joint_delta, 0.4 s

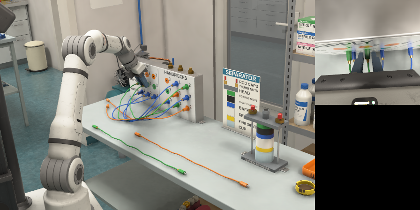R joints -47 28 80 -21 49 44, 563 452 111, 47 12 -87, 24 -97 0, 19. Torso joints 337. Base. Camera -160 -1192 722, 40 84 -37, 89 -45 -6

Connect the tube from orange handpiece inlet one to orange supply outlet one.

R497468512535502421500 B500500500
